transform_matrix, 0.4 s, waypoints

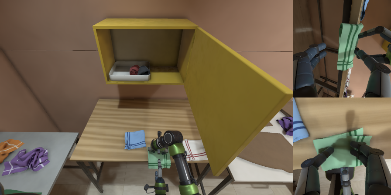R 532 -10 800, 21 -3 -98, 10 -99 5, 40, tips 0 -29 145, 12 28 147, -12 28 147. L 448 -21 759, 95 10 -31, 31 3 95, 79, tips 0 49 145, 12 -48 147, -12 -48 147. Base. Head 7 39. Camera 117 11 1576, 77 10 -63, 13 -99 0
right matrix: 0.973 0.100 0.206 0.532 0.109 -0.994 -0.031 -0.010 0.202 0.053 -0.978 0.800; gripper: 0.040; thumb: 0.000 -0.029 0.145; index: 0.012 0.028 0.147; middle: -0.012 0.028 0.147
left matrix: -0.101 0.306 0.946 0.448 0.995 0.028 0.098 -0.021 0.004 0.951 -0.308 0.759; gripper: 0.079; thumb: 0.000 0.049 0.145; index: 0.012 -0.048 0.147; middle: -0.012 -0.048 0.147
base: 0.000 0.000 0.000
head: 0.128 0.680

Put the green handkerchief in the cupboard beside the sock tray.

right matrix: 0.974 0.102 0.204 0.520 0.111 -0.993 -0.037 -0.012 0.198 0.059 -0.978 0.798; gripper: 0.041; thumb: 0.000 -0.030 0.146
left matrix: -0.101 0.307 0.946 0.448 0.995 0.027 0.098 -0.021 0.004 0.951 -0.308 0.759; gripper: 0.080
